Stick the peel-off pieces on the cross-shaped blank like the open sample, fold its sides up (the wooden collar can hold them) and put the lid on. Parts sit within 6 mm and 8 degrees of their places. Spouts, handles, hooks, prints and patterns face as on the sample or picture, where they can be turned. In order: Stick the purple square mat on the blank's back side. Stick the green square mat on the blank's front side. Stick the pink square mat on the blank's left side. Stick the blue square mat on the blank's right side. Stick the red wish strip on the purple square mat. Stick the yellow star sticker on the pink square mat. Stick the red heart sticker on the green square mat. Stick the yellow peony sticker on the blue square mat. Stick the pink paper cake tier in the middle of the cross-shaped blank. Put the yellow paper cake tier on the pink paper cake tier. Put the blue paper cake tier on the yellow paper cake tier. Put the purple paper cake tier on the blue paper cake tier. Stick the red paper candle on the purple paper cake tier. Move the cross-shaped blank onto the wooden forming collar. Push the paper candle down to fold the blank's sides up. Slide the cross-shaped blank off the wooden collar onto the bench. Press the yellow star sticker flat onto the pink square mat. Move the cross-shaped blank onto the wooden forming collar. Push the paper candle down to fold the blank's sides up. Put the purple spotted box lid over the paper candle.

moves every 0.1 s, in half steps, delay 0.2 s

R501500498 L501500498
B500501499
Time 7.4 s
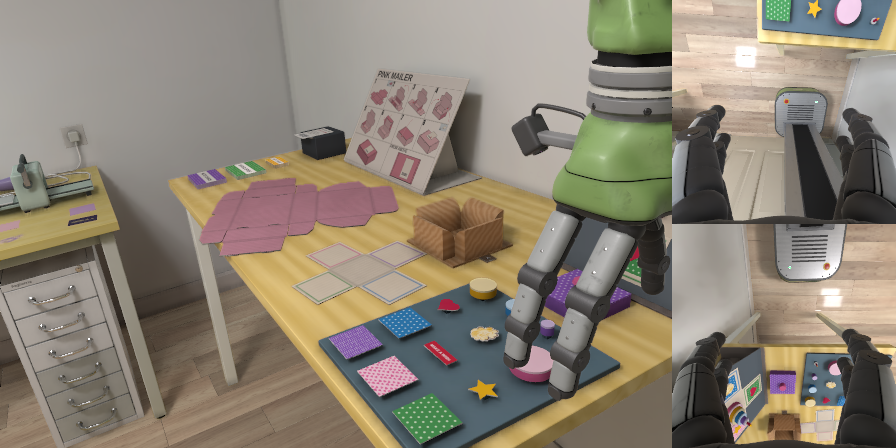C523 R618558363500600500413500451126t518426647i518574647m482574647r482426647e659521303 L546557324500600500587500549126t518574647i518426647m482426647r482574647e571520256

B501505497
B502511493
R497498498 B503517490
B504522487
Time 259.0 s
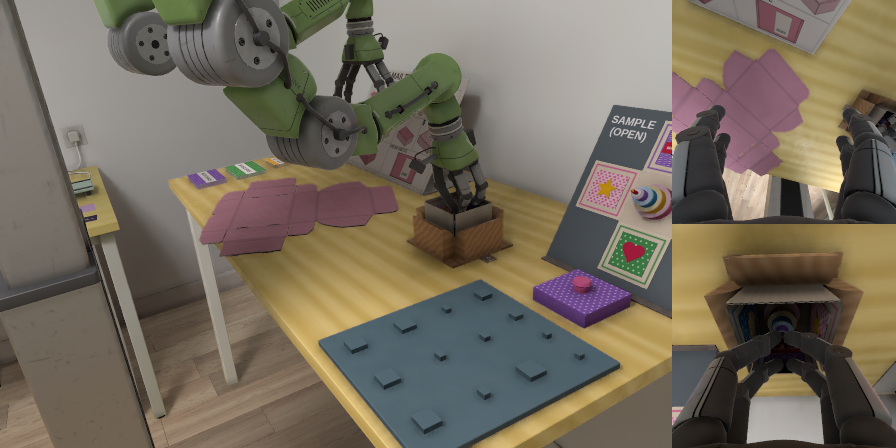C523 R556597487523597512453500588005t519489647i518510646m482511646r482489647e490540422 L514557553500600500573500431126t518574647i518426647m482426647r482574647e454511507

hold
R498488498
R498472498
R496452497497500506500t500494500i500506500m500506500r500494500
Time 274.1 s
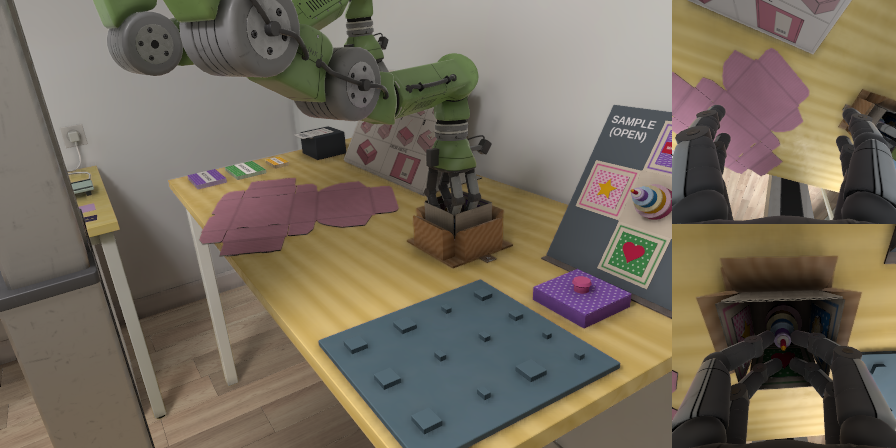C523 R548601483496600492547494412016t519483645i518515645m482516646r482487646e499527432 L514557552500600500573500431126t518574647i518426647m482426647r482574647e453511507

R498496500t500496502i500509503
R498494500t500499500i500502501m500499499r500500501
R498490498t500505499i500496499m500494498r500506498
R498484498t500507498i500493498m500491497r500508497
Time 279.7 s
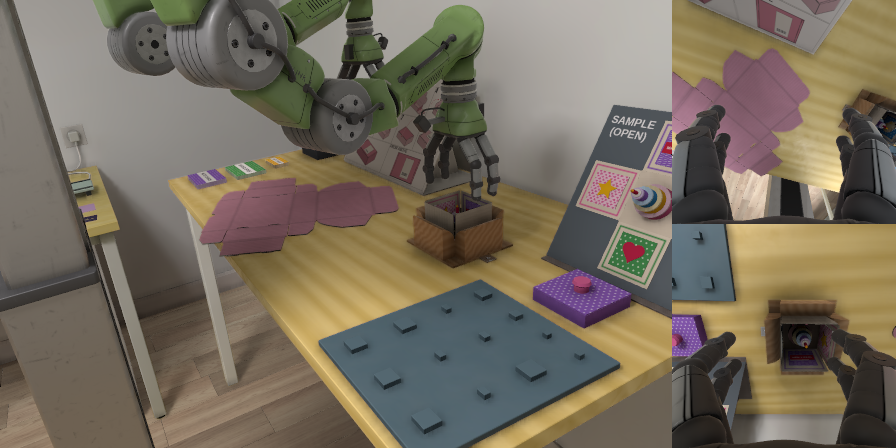C523 R553582469500600500451500587108t518438647i518562647m482562647r482439647e496536419 L514557553500600500573500431126t518574647i518426647m482426647r482574647e453511507

R552504407
R552504407500502500500
R552508407
R552512409498502500500
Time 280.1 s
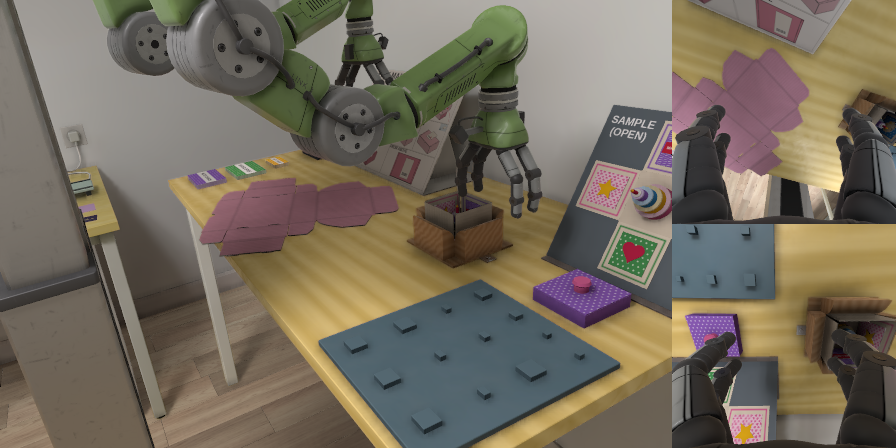C523 R565583450500600501452499588108t518438647i518562647m482562647r482439647e500536411 L514557552500600500573500431126t518574647i518426647m482426647r482574647e453511507

R549520413
R546532419498502498500
R538546429
R527550450500502498500
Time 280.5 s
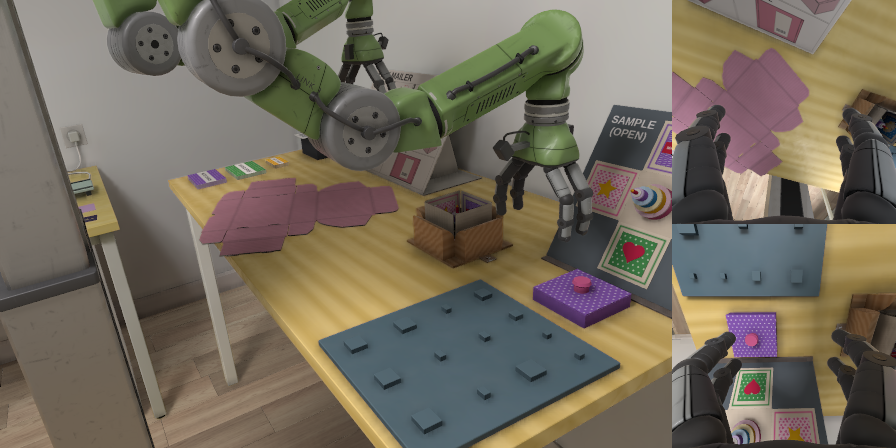C523 R575586433499600500453499588108t518438647i518562647m482562647r482439647e503536406 L514557552500600500573500431126t518574647i518426647m482426647r482574647e453511507

R515550470
R506540487498502498500
R501526496
R498512500
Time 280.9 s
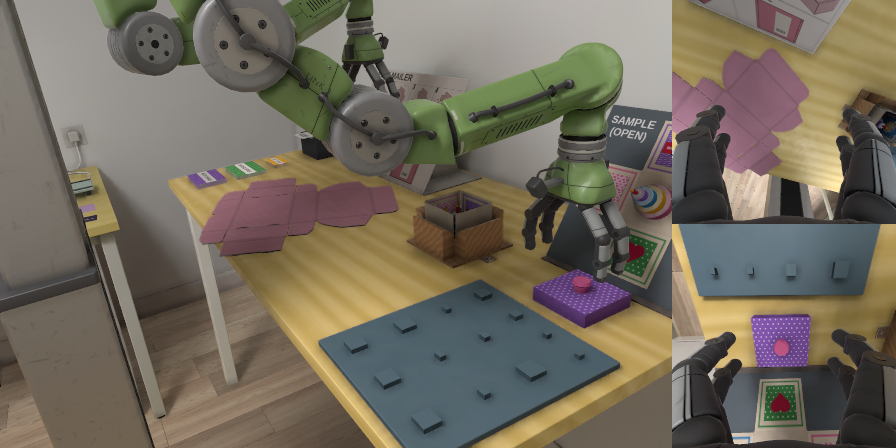C523 R581597422499600501454499589108t518438647i518562647m482562647r482438647e506536402 L514557552500600500573500431126t518574647i518426647m482426647r482574647e453511507

hold
hold
hold
hold
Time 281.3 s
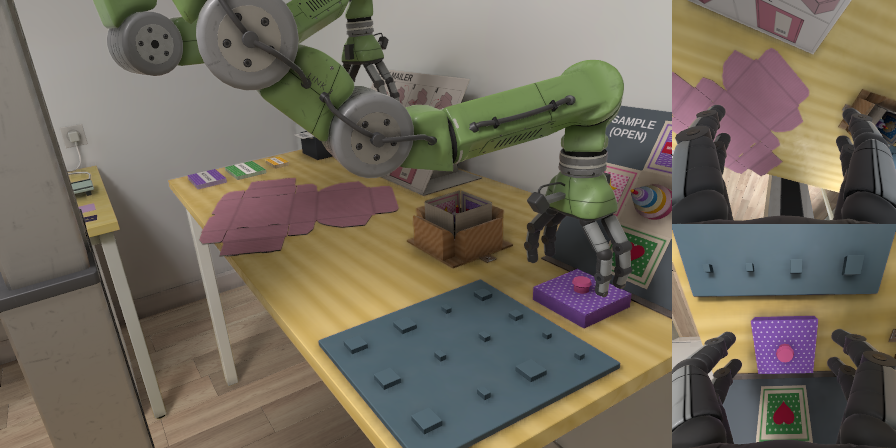C523 R582600421500600500455500589108t518438647i518562647m482562647r482438647e506537402 L514557552500600500573500431126t518574647i518426647m482426647r482574647e453511507

R498500502
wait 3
R504506503
R511516508
R518528511
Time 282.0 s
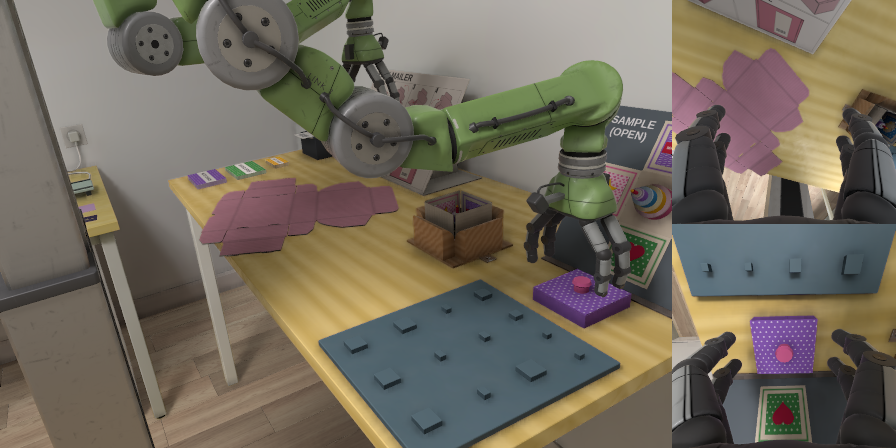C523 R582601422500600500455500589108t518438647i518562647m482562647r482438647e506537402 L514557552500600500573500431126t518574647i518426647m482426647r482574647e454511507

R520536512
R515538507
R506538503
R498530500
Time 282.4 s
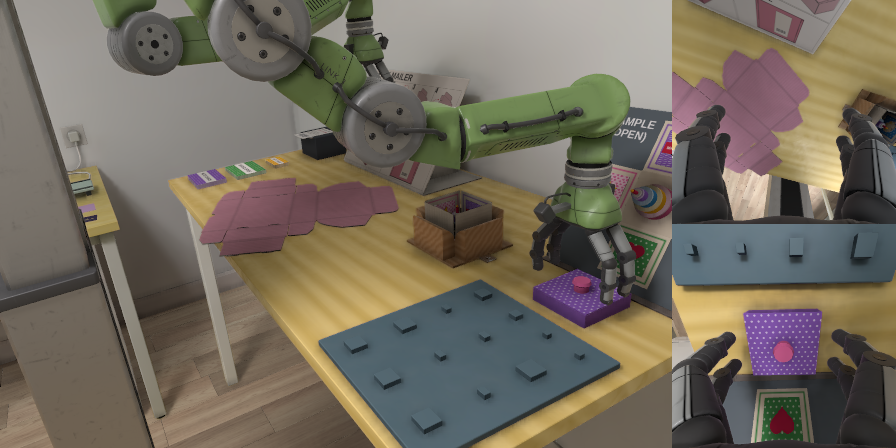C523 R586607424500600500455500589108t518438647i518562647m482562647r482438647e511534404 L514557552500600500573500431126t518574647i518426647m482426647r482574647e454511507

R496518499
hold
hold
R498498500
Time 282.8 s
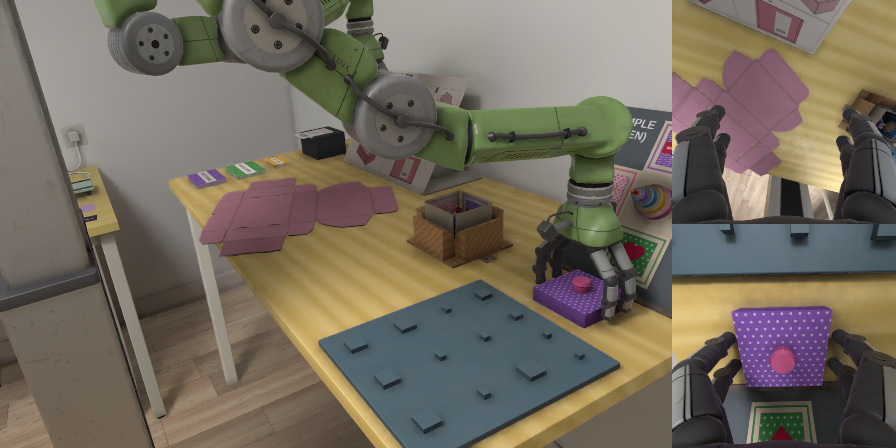C523 R587613424500600500455500589108t518438647i518562647m482562647r482438647e513533404 L514557552500600500573500431126t518574647i518426647m482426647r482574647e453511507

Rt500504500i500497500m500498500r500501500
Rt500506500i500495500m500496500r500503500
Rm500496500
Ri500495500m500495500r500503500
Ri500495500m500495500r500504500
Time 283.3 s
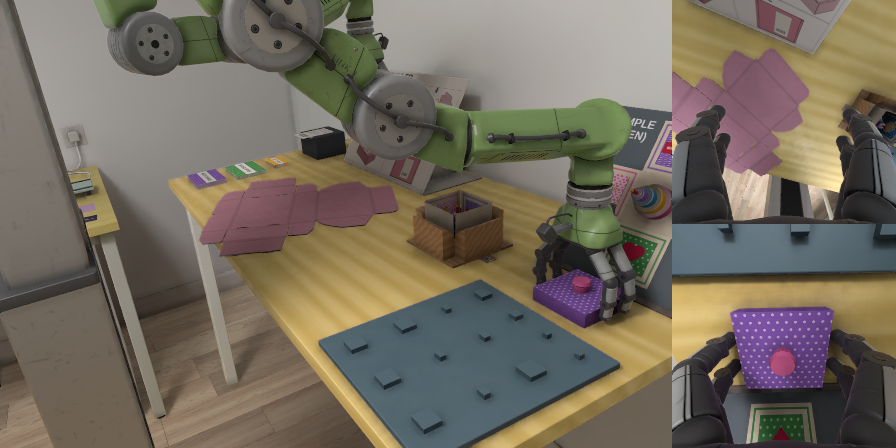C523 R587614424500600500455500589100t518442647i518559647m482559647r482440647e513533404 L514557552500600500573500431126t518574647i518426647m482426647r482574647e453511507

Rt500501500i500495500m500495500
Rt500497500i500500501m500495500r500504500
Rt500502500i500495500
Rt500508501i500487501m500488501r500512501
Rt500515501i500478500m500479501r500521501
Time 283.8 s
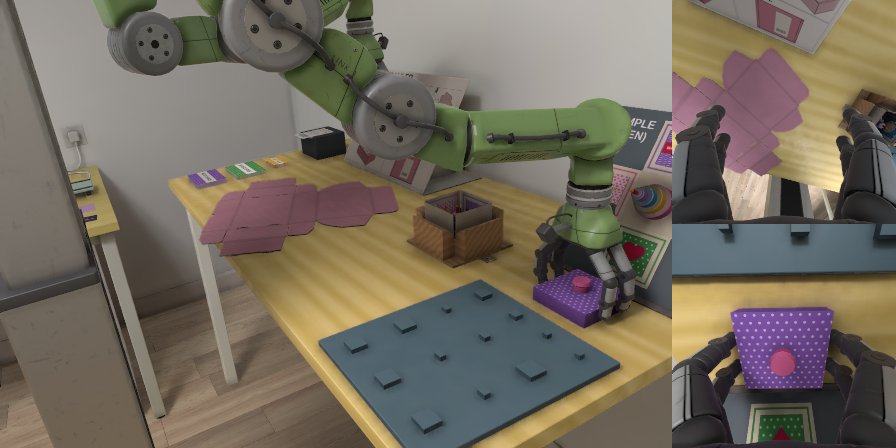C523 R586614424500600500455500589098t518442647i518556647m482555646r482443647e513533404 L514557552500600500573500431126t518574647i518426647m482426647r482574647e453511507

Rt500515501i500477500m500477500r500524501
Rr500523500
Rt500514500m500479499
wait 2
R498482500
R498462500
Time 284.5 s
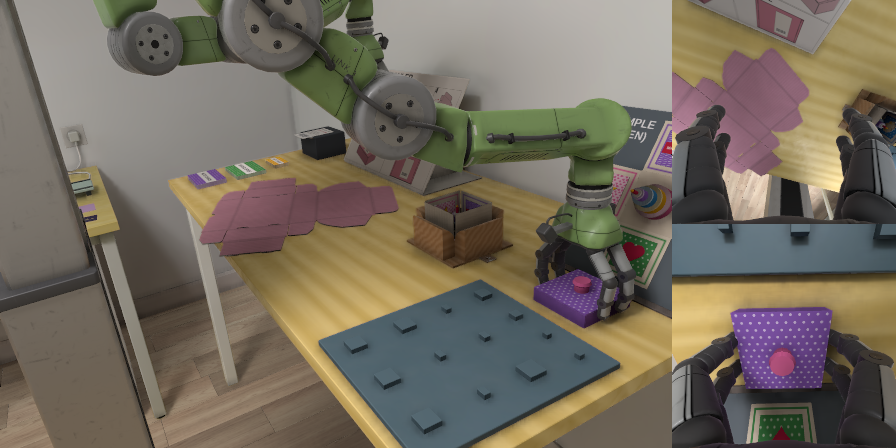C523 R586614424500600500455500589091t518445647i518552647m482552647r482445647e513533404 L514557552500600500573500431126t518574647i518426647m482426647r482574647e453511507

R496436501
R493418507
R484408524
R475410540
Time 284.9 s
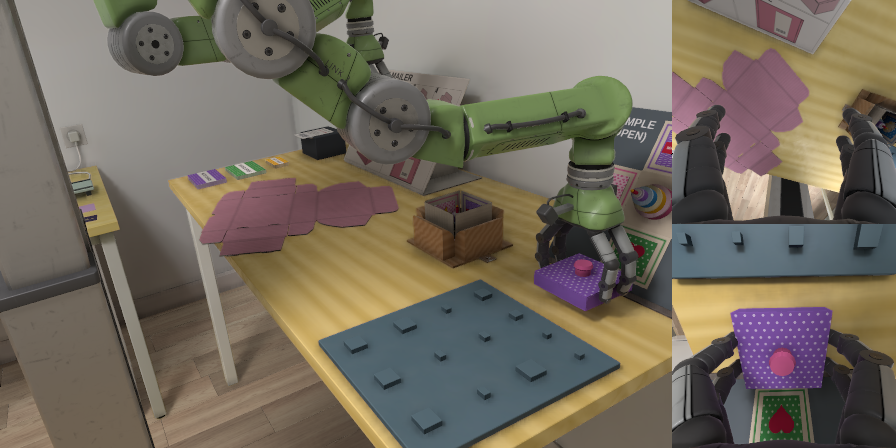C523 R586604424501600500455500589091t518445647i518552647m482552647r482445647e512534404 L514557552500600500573500431126t518574647i518426647m482426647r482574647e453511507

R463430563
R452452579
R447474588
R446488590502498502500
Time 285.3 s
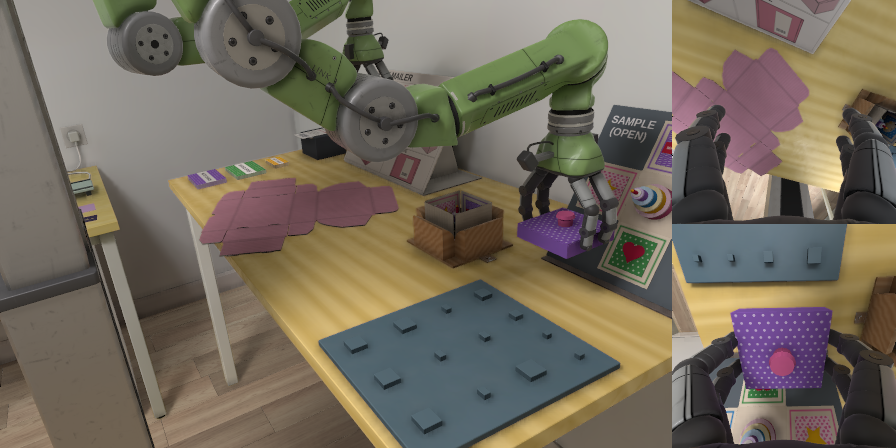C523 R579587437501600500455501589091t518445647i518552647m482552647r482445647e507534408 L514557552500600500573500431126t518574647i518426647m482426647r482574647e454511507

R446496590
R446498590
R444498590
R444500590
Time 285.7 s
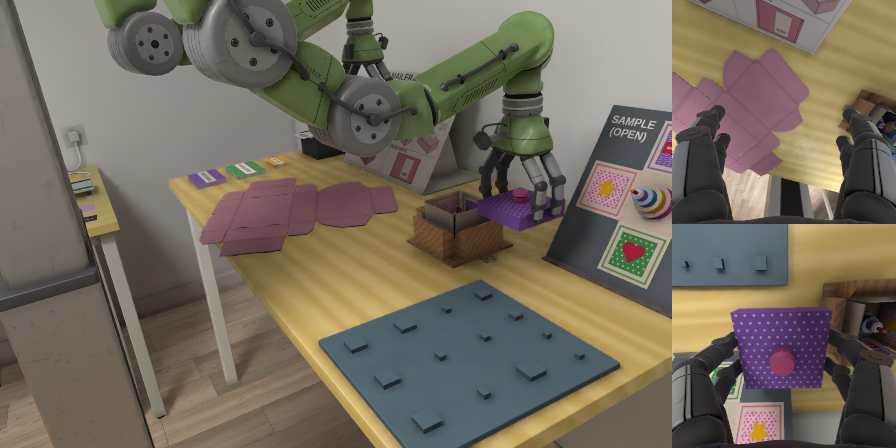C523 R569586454500600500454500589091t518445647i518552647m482552647r482445647e504534414 L514557552500600500573500431126t518574647i518426647m482426647r482574647e454511507

R447500588
R450500583
R458498570500498500500
R464498555
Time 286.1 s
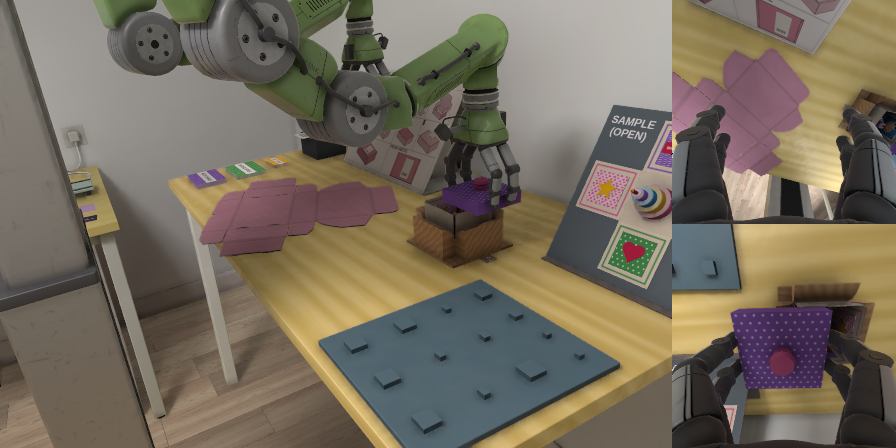C523 R557586476500600500454500589091t518445647i518552647m482552647r482445647e499533424 L514557553500600500573500431126t518574647i518426647m482426647r482574647e453511507

R475498538
R484498524
R490498509
R498496502502500500500
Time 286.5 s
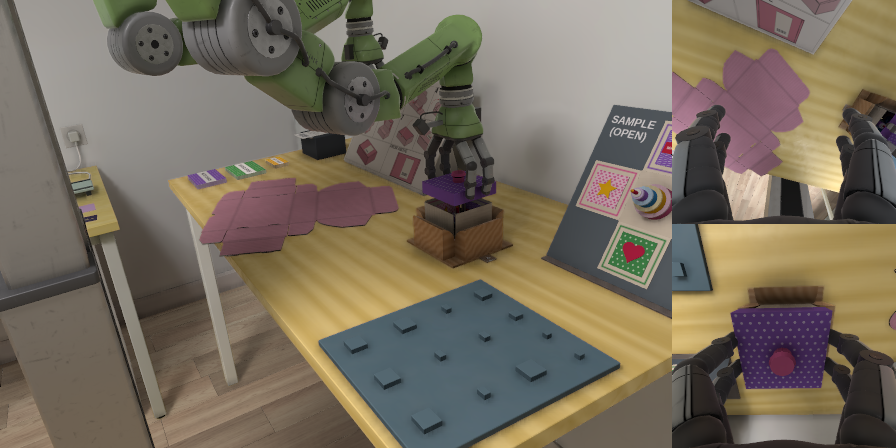C523 R551586485500600499453501588091t518445647i518552647m482552647r482445647e498531429 L514557553500600500573500431126t518574647i518426647m482426647r482574647e453511507

R498498498
hold
hold
hold
hold
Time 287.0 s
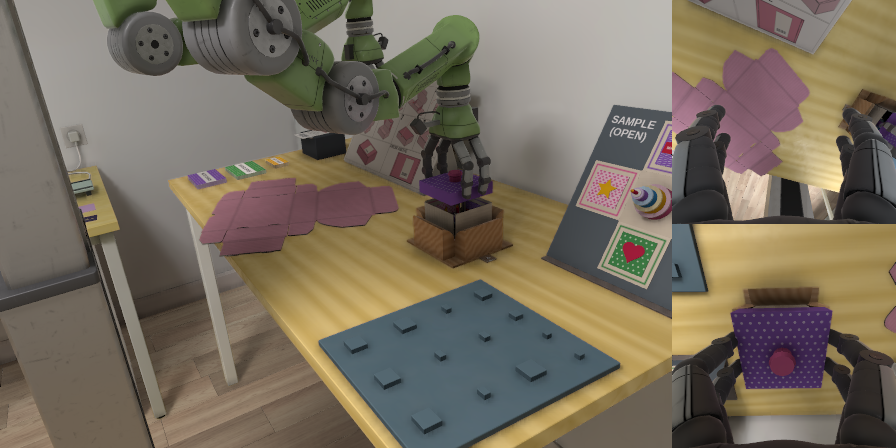C523 R551586486500600500453500588091t518445647i518552647m482552647r482445647e498531429 L514557553500600500573500431126t518574647i518426647m482426647r482574647e453511507

hold
R501498496
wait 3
R496504499499500494500
R492510499498500489500
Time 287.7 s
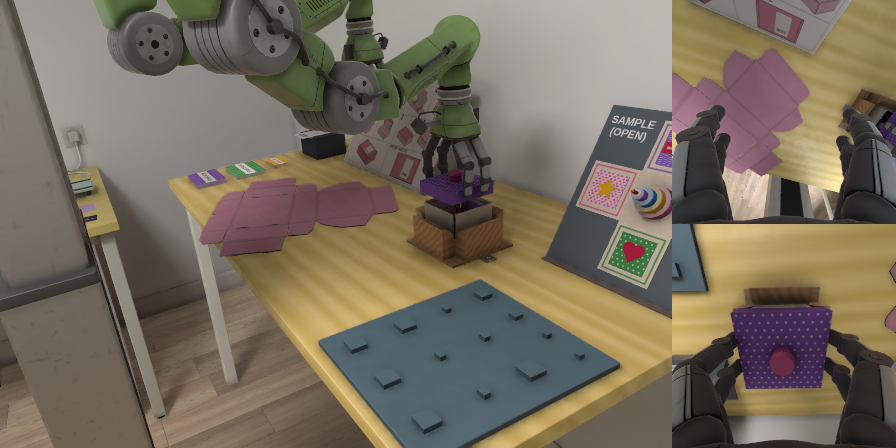C523 R551586486500600500453500588091t518445647i518552647m482552647r482445647e498531429 L514557553500600500573500431126t518574647i518426647m482426647r482574647e453511507

R492514499496500489500
R494514499498500489500
R496512499
R498512498
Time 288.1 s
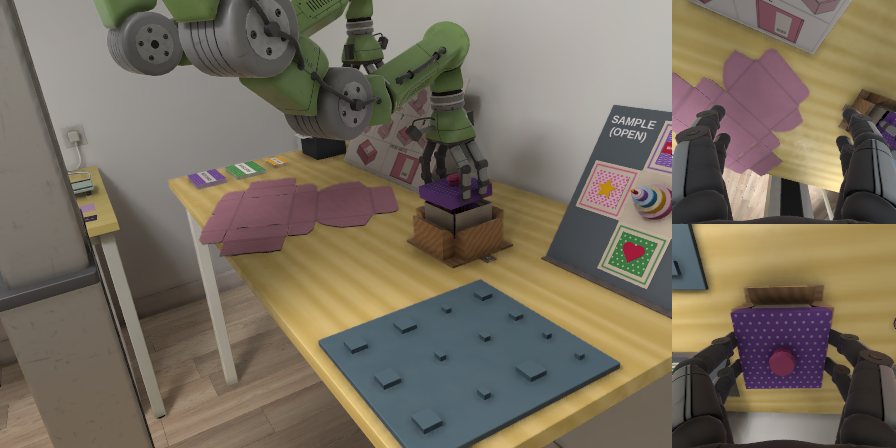C523 R550589486507600498454505588091t518445647i518552647m482552647r482445647e495533429 L514557553500600500573500431126t518574647i518426647m482426647r482574647e453511507

R503508496
R505502495
R505498495
R505498495
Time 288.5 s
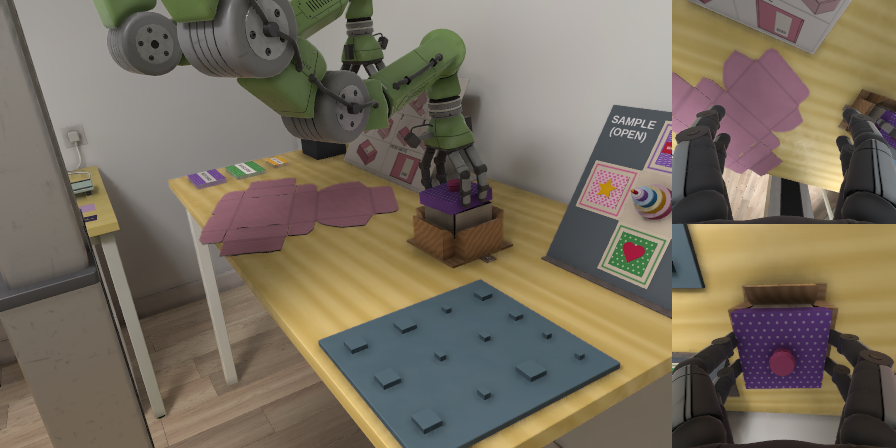C523 R551591486508600498454506588091t518445647i518552647m482552647r482445647e495533429 L514557553500600500573500431126t518574647i518426647m482426647r482574647e454511507

R505500497500500502500
R503502496501500504500
R501502496503500507500
R499504496503500507500
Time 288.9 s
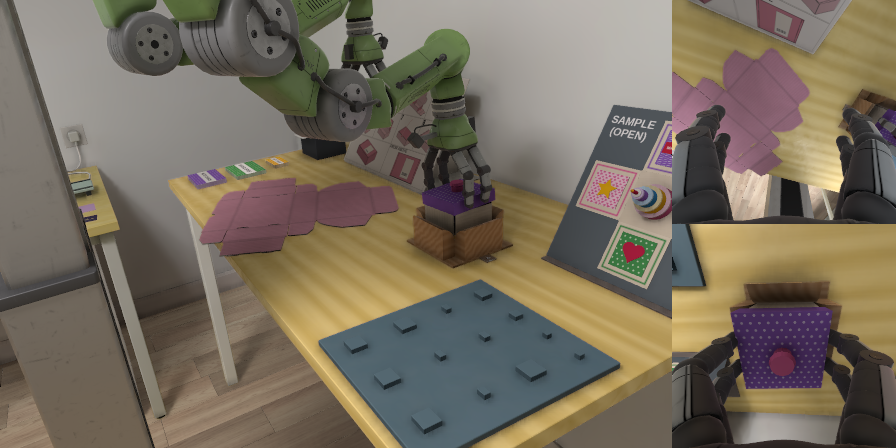C523 R552591486507600498454505588091t518445647i518552647m482552647r482445647e496533429 L514557553500600500573500431126t518574647i518426647m482426647r482574647e453511507

R498504498503500507500
R500504498501500506500
R498504498501500504500
R498504498502500502500
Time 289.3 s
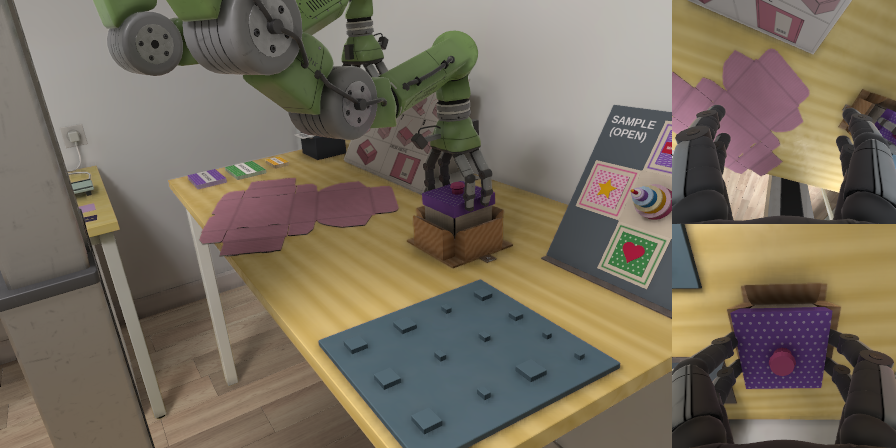C523 R552592486502600500453501588091t518445647i518552647m482552647r482445647e498532429 L514557553500600500573500431126t518574647i518426647m482426647r482574647e453511507

R498502498
hold
hold
R498506498
R498512498
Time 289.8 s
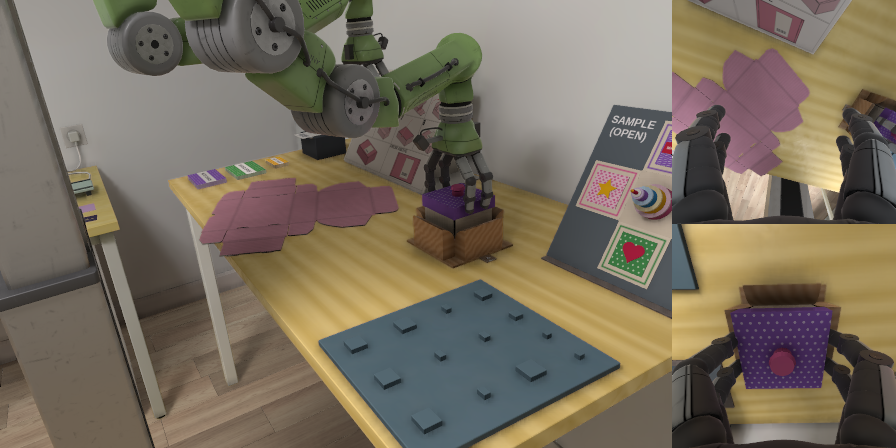C523 R552593486500600500453500588091t518445647i518552647m482552647r482445647e498532429 L514557553500600500573500431126t518574647i518426647m482426647r482574647e453511507

R496514497
R498512498
R498512498
R498510498
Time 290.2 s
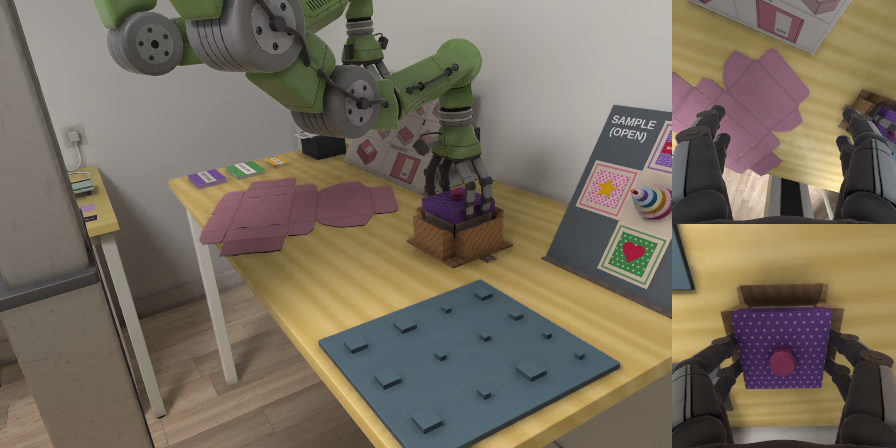C523 R552596486500600500453500588092t518445647i518552647m482552647r482444647e498532429 L514557553500600500573500431126t518574647i518426647m482426647r482574647e453511507

hold
R499506496500500502500
hold
hold
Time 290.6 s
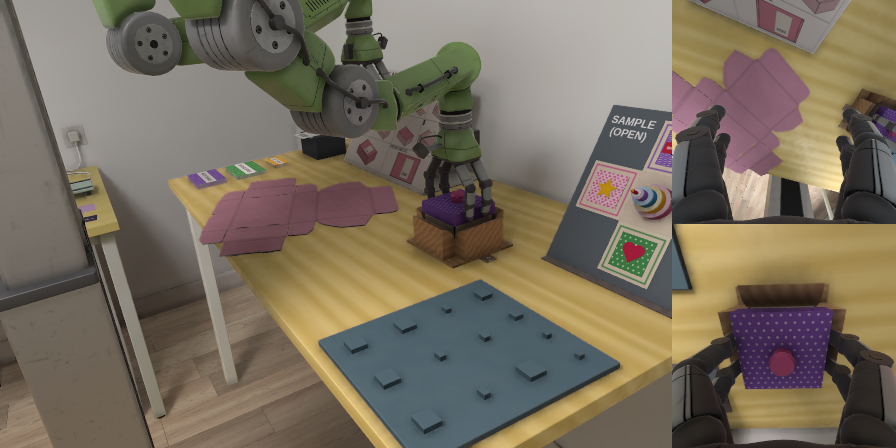C523 R552597486501600500453500588092t518444647i518553647m482552647r482444647e498532429 L514557552500600500573500431126t518574647i518426647m482426647r482574647e453511507

R499502496
R499500496t500511501i500484500m500485500r500517501
Rt500504500i500494500m500495500r500506500
Rt500499500i500501500m500501500r500499500
Rt500498500i500501500m500501500r500499500
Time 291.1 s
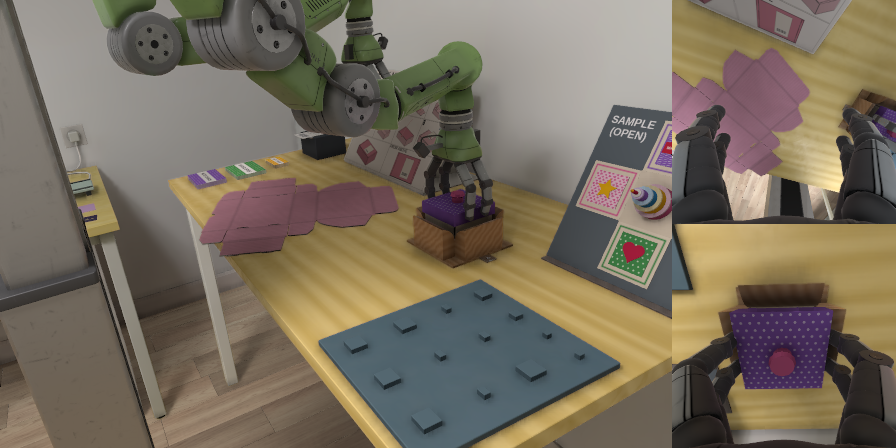C523 R552597486500600500453500588093t518444647i518553647m482553647r482444647e499532429 L514557553500600500573500431126t518574647i518426647m482426647r482574647e454511507

Rt500498500i500501500m500501500r500498500
R498498498t500498500i500502500m500502500r500498500
Rt500495500i500506500m500506500r500494500
R498498498t500495500i500507500m500508500r500494500
Rm500506500r500496500
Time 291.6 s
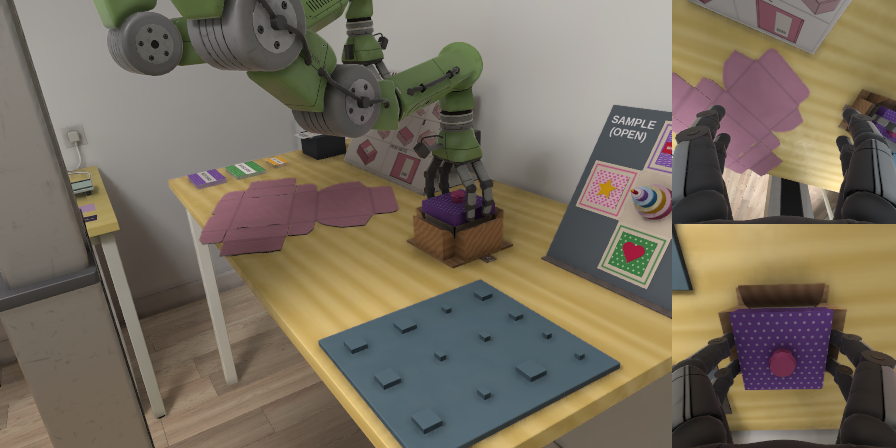C523 R552597486500600500453500588099t518441647i518556647m482556647r482441647e499532429 L514557553500600500573500431126t518574647i518426647m482426647r482574647e454511507

Rt500499500i500503500r500499500
Rr500501500
hold
R498496498
R498482498
R498464498
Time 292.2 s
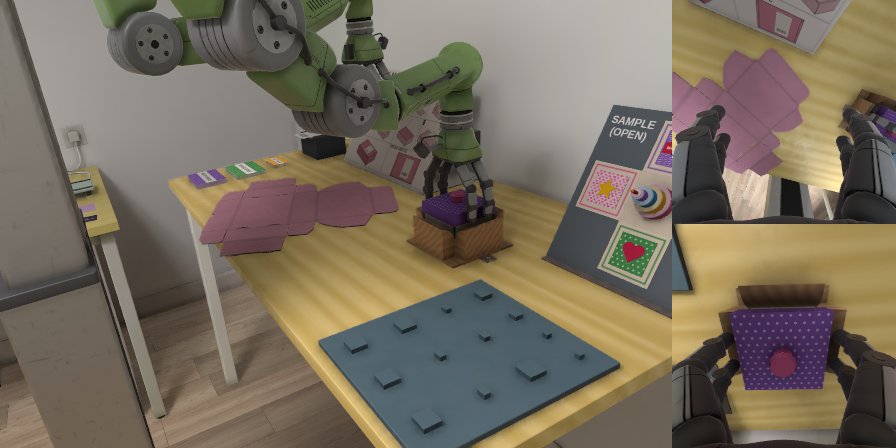C523 R552597486500600500453500588110t518437647i518563647m482562647r482437647e498532429 L514557553500600500573500431126t518574647i518426647m482426647r482574647e453511507

R496438497
R489422492
R467424480
R446436471
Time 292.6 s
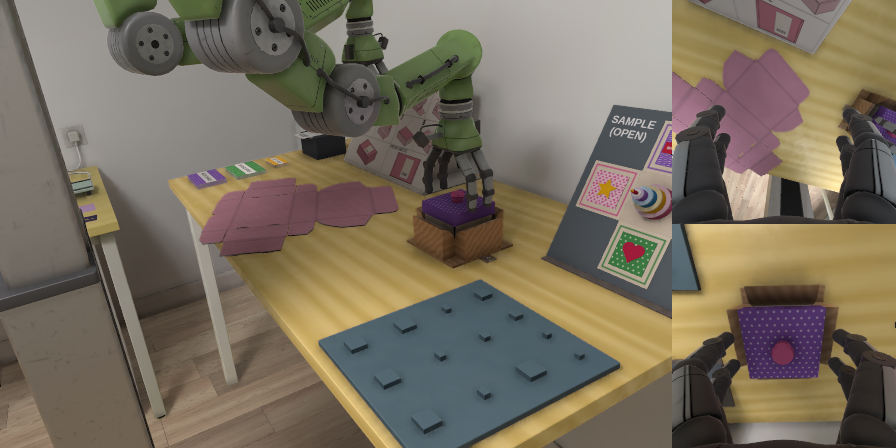C523 R551587486500600500453500588110t518437647i518563647m482562647r482437647e498531429 L514557553500600500573500431126t518574647i518426647m482426647r482574647e453511507

R441458468
R444478470
R459494477
R476498484
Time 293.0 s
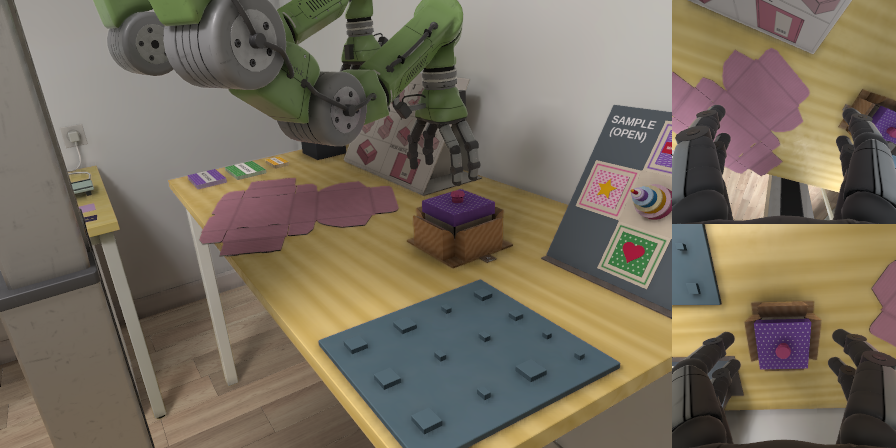C523 R543576481501600501453500589110t518437647i518563647m482562647r482437647e492534425 L514557553500600500573500431126t518574647i518426647m482426647r482574647e453511507

R487500492
R493500495
hold
hold
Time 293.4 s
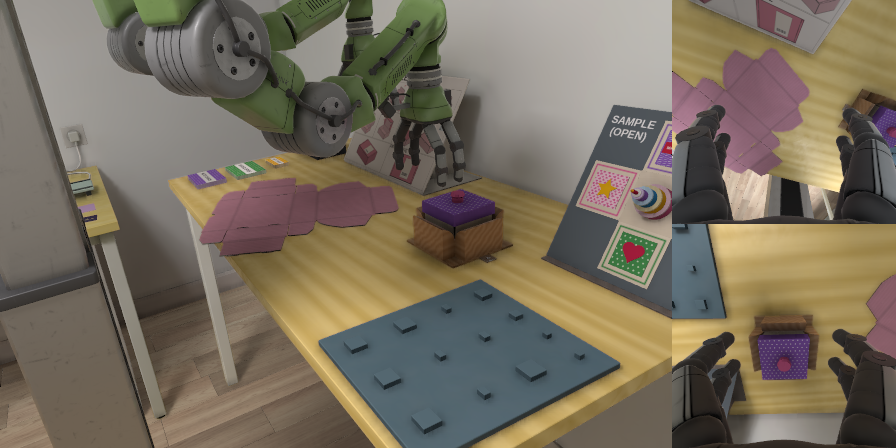C523 R537575478500600500453500588110t518437647i518563647m482562647r482437647e488535421 L514557552500600500573500431126t518574647i518426647m482426647r482574647e454511507

R496498497
hold
hold
hold
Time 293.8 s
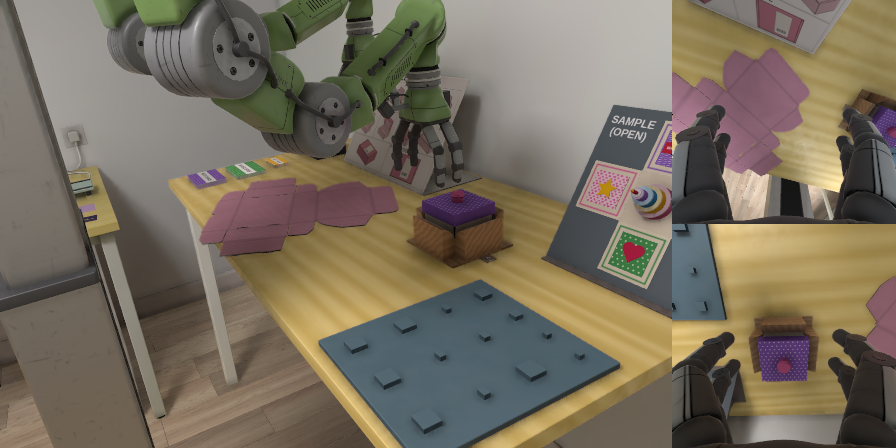C523 R536575478500600500453500588110t518437647i518563647m482562647r482437647e488536421 L514557552500600500573500431126t518574647i518426647m482426647r482574647e454511507

hold
hold
hold
hold
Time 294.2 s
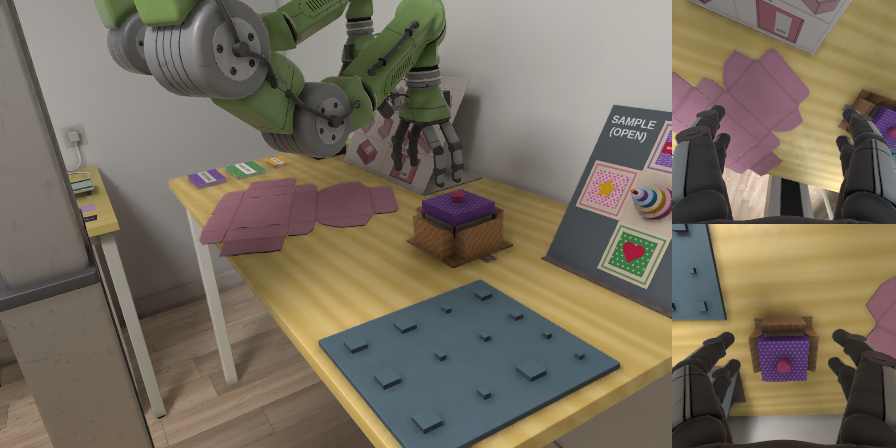C523 R536575478500600500453500588110t518437647i518563647m482562647r482437647e488536421 L514557553500600500573500431126t518574647i518426647m482426647r482574647e454511507

hold
hold
hold
hold
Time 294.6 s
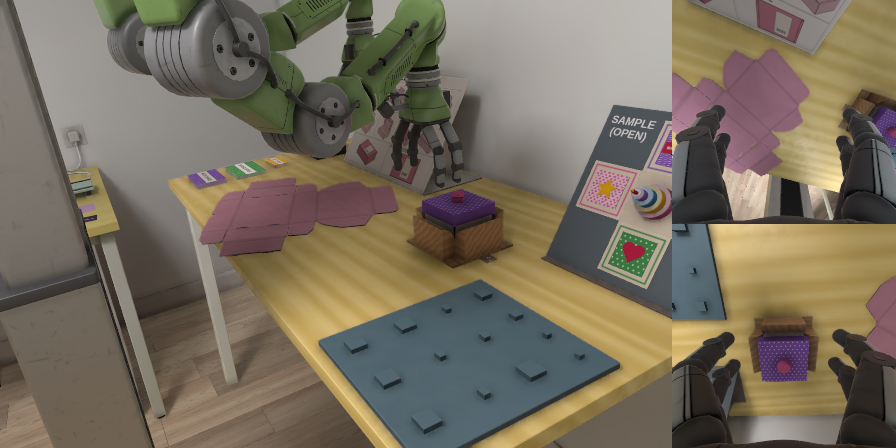C523 R536575478500600500453500588110t518437647i518563647m482562647r482437647e488536421 L514557553500600500573500431126t518574647i518426647m482426647r482574647e454511507

done
